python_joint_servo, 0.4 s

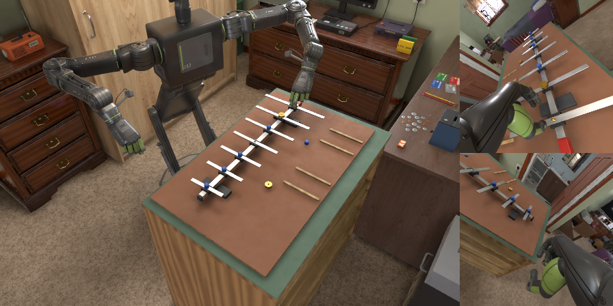R joints 88 107 -85 124 90 -56 3, 350 -419 1014, 0 0 -100, 97 26 0, 15, tips 18 26 107, 17 68 107, 6 43 74, -10 40 66, -21 39 60. L joints 105 77 -113 108 115 -51 -41, 423 299 968, -1 0 -100, -48 88 0, 36, tips 15 -22 124, 24 -73 126, 6 -73 126, -10 -40 66, -21 -39 59. Torso joints 434. Base. Camera 1346 -650 1926, -60 39 -70, 56 83 -3
right.servo_j([1.540, 1.861, -1.484, 2.165, 1.578, -0.972, 0.055])
right.gripper.move(0.015)
right.move_thumb(0.018, 0.026, 0.107)
right.move_index(0.017, 0.068, 0.107)
right.move_middle(0.006, 0.043, 0.074)
right.move_ring(-0.010, 0.040, 0.066)
right.move_little(-0.021, 0.039, 0.060)
left.servo_j([1.837, 1.352, -1.974, 1.886, 2.000, -0.893, -0.723])
left.gripper.move(0.036)
left.move_thumb(0.015, -0.022, 0.124)
left.move_index(0.024, -0.073, 0.126)
left.move_middle(0.006, -0.073, 0.126)
left.move_ring(-0.010, -0.040, 0.066)
left.move_little(-0.021, -0.039, 0.059)
torso.move(0.434)
base.move(0.000, 0.000, 0.000)

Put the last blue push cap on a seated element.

right.servo_j([1.541, 1.861, -1.482, 2.164, 1.579, -0.974, 0.054])
right.move_thumb(0.017, 0.025, 0.107)
right.move_ring(-0.010, 0.040, 0.065)
left.servo_j([1.885, 1.156, -2.059, 1.890, 1.489, -0.710, 0.221])
left.move_thumb(0.015, -0.021, 0.124)
left.move_middle(0.006, -0.073, 0.125)
left.move_little(-0.021, -0.040, 0.059)
